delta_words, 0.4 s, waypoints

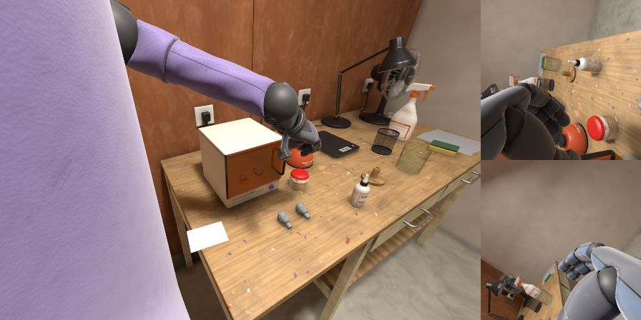R 303 162 -4, -2 0 100, 99 12 2, 83, tips 17 -11 104, 26 92 107, 7 92 107. L 143 268 473, -13 83 54, -97 0 -23, 30, tips 17 -17 105, 26 -63 106, 7 -63 106. Camera 474, 0 53 85, 100 0 0

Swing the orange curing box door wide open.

R right 0 tipaway 0 L right 4 up 1 away 2 ccw 1 close 1t500499500i500500500m500500500
